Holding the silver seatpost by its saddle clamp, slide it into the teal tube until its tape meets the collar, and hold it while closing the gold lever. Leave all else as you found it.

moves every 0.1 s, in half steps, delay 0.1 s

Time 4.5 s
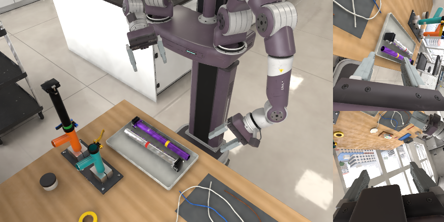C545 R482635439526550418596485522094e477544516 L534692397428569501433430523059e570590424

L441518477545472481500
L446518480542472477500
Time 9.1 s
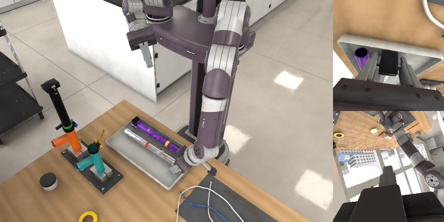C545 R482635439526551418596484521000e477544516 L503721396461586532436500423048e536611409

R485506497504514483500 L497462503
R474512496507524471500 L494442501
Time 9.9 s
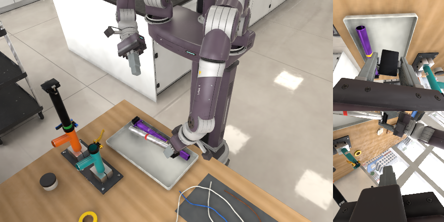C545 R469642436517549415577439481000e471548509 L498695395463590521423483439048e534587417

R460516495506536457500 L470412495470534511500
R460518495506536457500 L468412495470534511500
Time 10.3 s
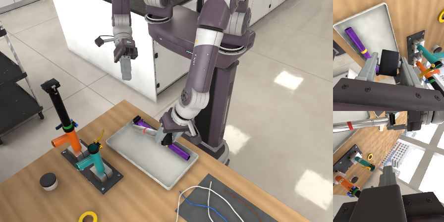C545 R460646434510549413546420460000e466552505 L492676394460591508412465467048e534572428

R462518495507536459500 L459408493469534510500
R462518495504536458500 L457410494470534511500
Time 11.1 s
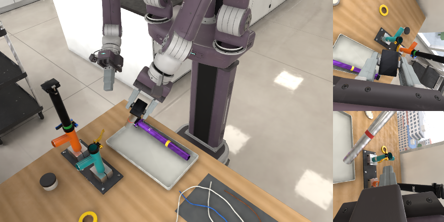C545 R441656431495552415460421454000e457559498 L470636391446583487420454538048e536554447

R462518495501536461500 L444426497470532511500
R462518495501538461500 L443428495467532510500
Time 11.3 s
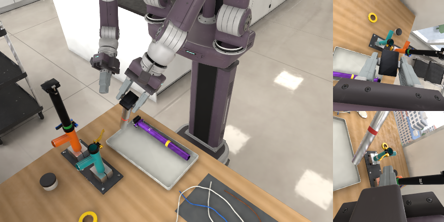C545 R438657430493553416446427458000e456560498 L465631390442580485425455549048e535553448

R462518497500538459500 L443434495469532510500
R460518497500538459500 L442438498470534511500
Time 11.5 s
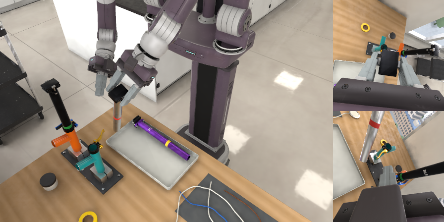C545 R433660430489555418426440470000e453563496 L457622389437575482436462566048e534552450

R460520497500538459500 L440444498468534512500
R462518495499538461500 L439450496468532512500
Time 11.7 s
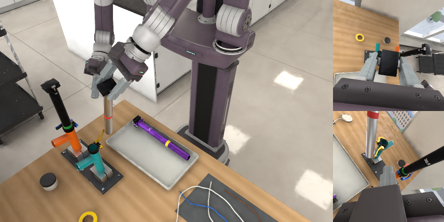C545 R429662429486557419417449478000e452563496 L452617389433572482444467576048e534553450

R464518494499538461500 L437456497470532511500
R462520497499538461500 L438464499468534512500
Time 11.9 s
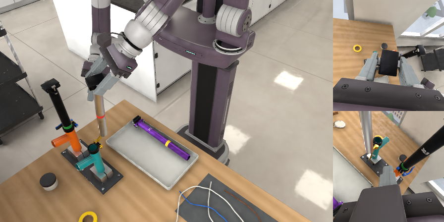C545 R425664428484559421408462491000e451565495 L445612389428567482455475586047e532554449

R462518497497538462500 L442472500470532511500
R467516498498536466500 L449480500473528509500
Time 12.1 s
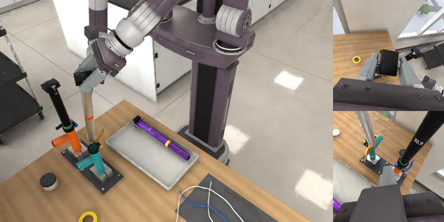C545 R421667428481561423403477505000e449567494 L438609388423562483467485593048e529556448

R471514499499534469500 L459488500477524508500
R477512499498526476500 L471494501483518506500
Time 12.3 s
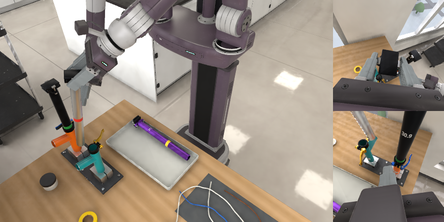C545 R416669427478563426403492522000e447569493 L431607388419557486479495598048e525560445

R485508499498518484500 L482498502489512505500
R494502499498510492500 L490496502
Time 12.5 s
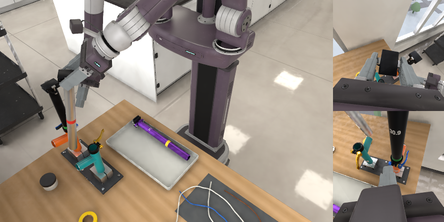C545 R414670427478564427404499529000e446570492 L429607388418555487484500599048e524562444

hold
R501498504
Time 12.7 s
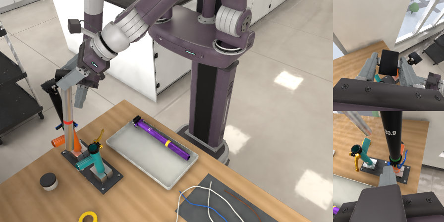C545 R414670427477564427405500530000e446570492 L428607388418555487485500599048e524562444

hold
hold
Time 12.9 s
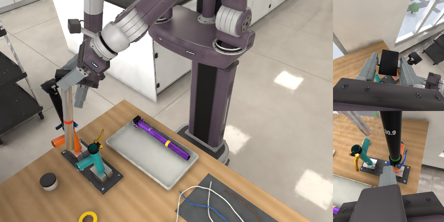C545 R414670427477564427405500530000e446570492 L428607388418555487485500599048e524562444

hold
R502496501 L504498501
R503496503
R503496503
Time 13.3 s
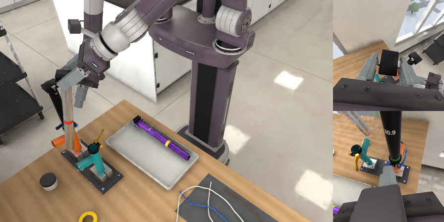C545 R414670427477564427405500530000e446570492 L429607388418555487485500599048e524562444

hold
hold
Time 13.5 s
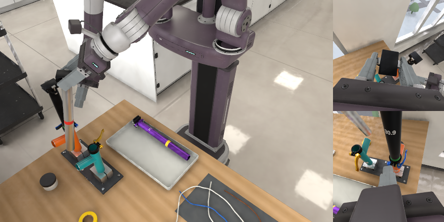C545 R414670427477564427405500530000e446570492 L429607388418555487485500599048e524562444

L503498503499502496500
L503500505502502489500
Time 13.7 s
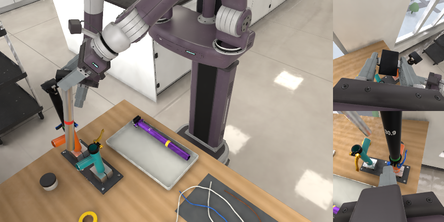C545 R414670427477564427405500530000e446570492 L429607388418556487485500599048e524562444

L506502507503500485500
L506504507502498483500
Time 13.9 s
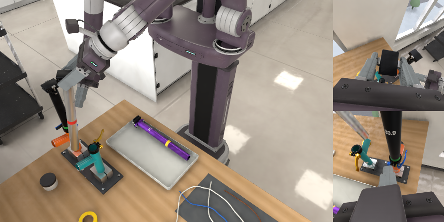C545 R414670427477564427405500530000e446570492 L429608388421560489485500599048e523561444

L504504509503500485500
L504504509503500487500
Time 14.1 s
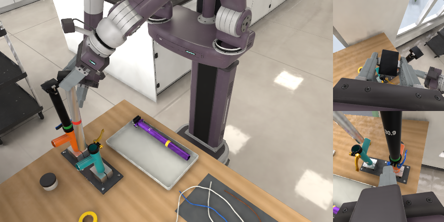C545 R414670427477564427405500530000e446570492 L430609389426566489485500599048e522560443

R502498501 L506500507502500489500
L505498503500500492500
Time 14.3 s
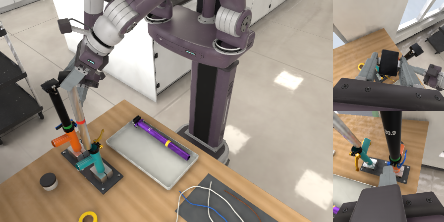C545 R414670427477564427405500530000e446570492 L430609390429570489485500599048e521560443

L503498503
hold
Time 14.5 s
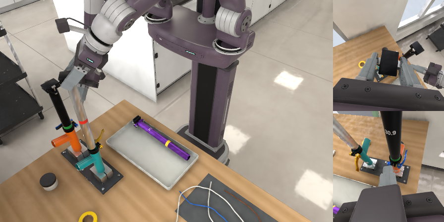C545 R414670427477564427405500530000e446570492 L430610390431572490485500599048e520560443

hold
hold
L505498503500500500500
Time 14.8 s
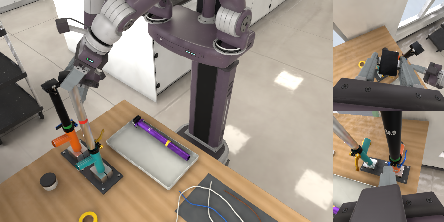C545 R414670427477564427405500530000e446570492 L430610390431572490485500599048e520560443

L507498504
hold
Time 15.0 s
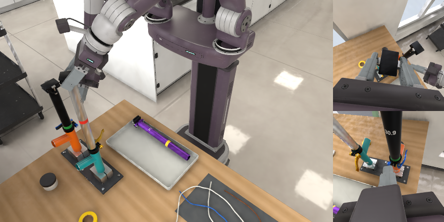C545 R414670427477564427405500530000e446570492 L430610390431572490485500599048e520560443

hold
L503498503
hold
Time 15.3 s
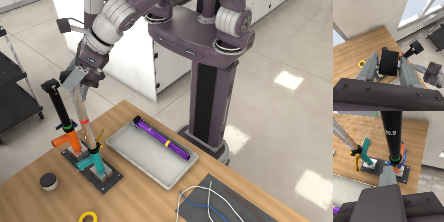C545 R414670427477564427405500530000e446570492 L431610390431572490485500599048e520560443

hold
L502498501
L502502501
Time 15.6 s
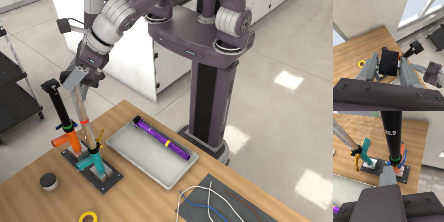C545 R414670427477564427405500530000e446570492 L431610390431572490485500599048e520560443

L502504501
L503504503
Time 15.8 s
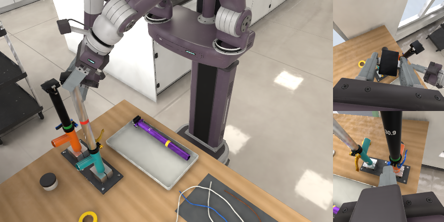C545 R414670427477564427405500530000e446570492 L431611390431572490485500599048e520560443

L503504503
L501504504
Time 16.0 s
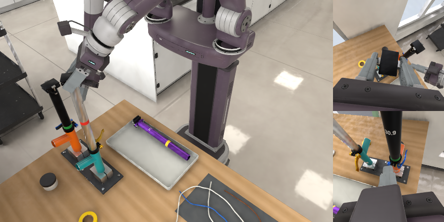C545 R414670427477564427405500530000e446570492 L431611390431572490485500599048e520560443

L500502502501500498500
L500500500
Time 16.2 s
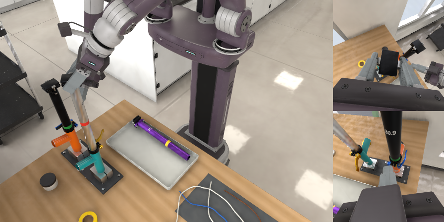C545 R414670427477564427405500530000e446570492 L431612390431572490485500599048e520560443

L500500500
L500500500502500500500
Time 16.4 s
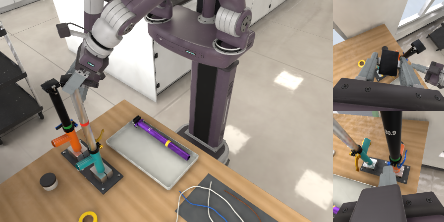C545 R414670427477564427405500530000e446570492 L430613390432573490485500599048e520561443

L500502500
L500506502
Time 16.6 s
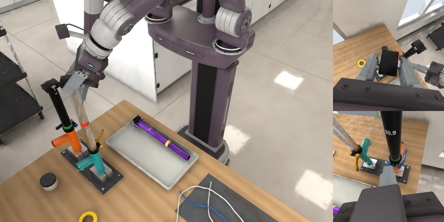C545 R414670427477564427405500530000e446570492 L430613390432573490485499599048e519561442

L503508503
L503508503
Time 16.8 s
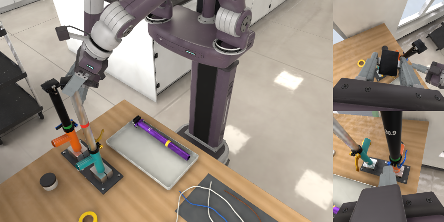C545 R414670427477564427405500530000e446570492 L430614389432573490485499599048e519562442

L503506503
L503508503
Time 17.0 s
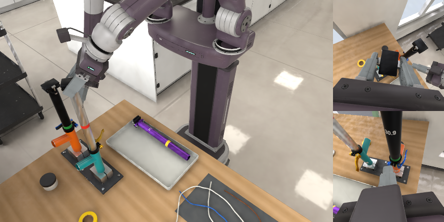C545 R414670427477564427405500530000e446570492 L430616390432573490485499599048e519562442

L502508501
L502506501
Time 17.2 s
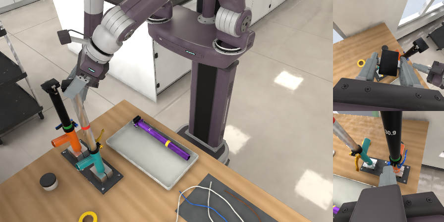C545 R414670427477564427405500530000e446570492 L430617390432573490485499599048e519562442

L503506503
L503506503e497512497
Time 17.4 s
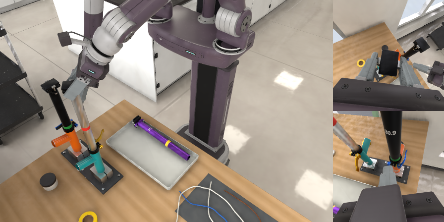C545 R414670427477564427405500530000e446570492 L430618389432573490485499599048e519563442

L503504503
hold
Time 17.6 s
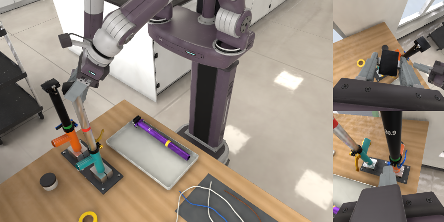C545 R414670427477564427405500530000e446570492 L430619390432573490485499599048e519563442

hold
hold
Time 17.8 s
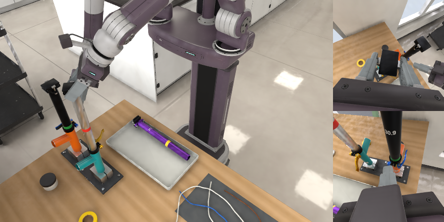C545 R414670427477564427405500530000e446570493 L430619390432573490485499599048e519564442

L502502501
L500508502
L503516503
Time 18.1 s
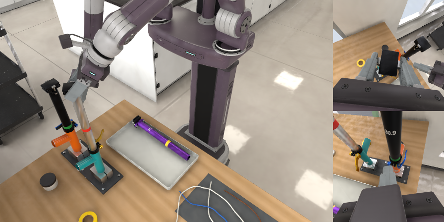C545 R414670427477564427405500530000e446570493 L430619390432573490485499599048e519564442

L503522503
L503530503
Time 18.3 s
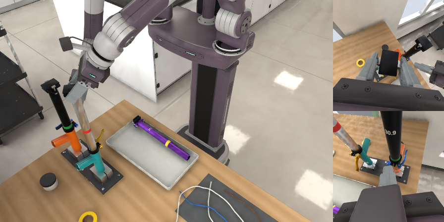C545 R414670427477564427405500530000e446570493 L430622390432573490485499599048e518565441

L503538503
L503540503
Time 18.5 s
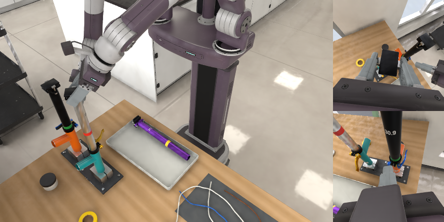C545 R414670427477564427405500530000e446570493 L430625389432573490485499599048e518566441

L503542503
L503546503501500498500
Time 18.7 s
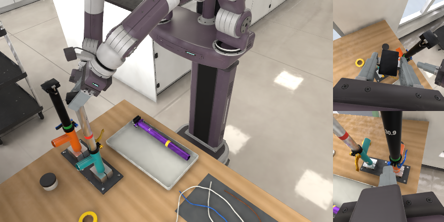C545 R414670427477564427405500530000e446570493 L430628389432572490485499599048e518567441

L503546503
L503538505
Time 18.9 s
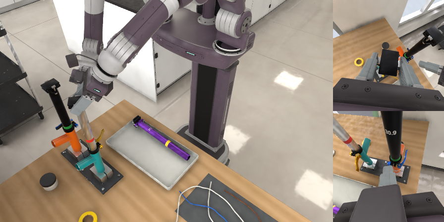C545 R414670427477564427405500530000e446570493 L430633389432573490485499599047e517569440

L503532505
L503526505
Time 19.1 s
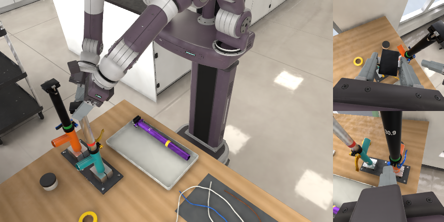C545 R414670427477564427405500530000e446570493 L430638389432573490484499599048e516571440

L503520505
L503510505
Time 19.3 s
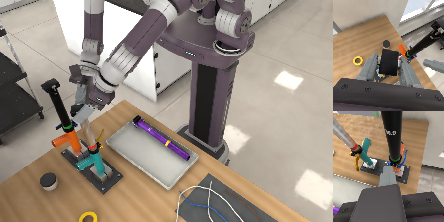C545 R414670427477564427405500530000e446570493 L430641389432573490484500599048e516573439

hold
hold
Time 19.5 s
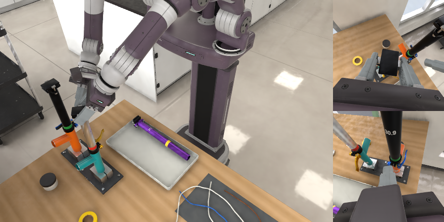C545 R414670427477564427405500530000e446570493 L430642389432573490485499599048e516573439

hold
R517498494 L503498505
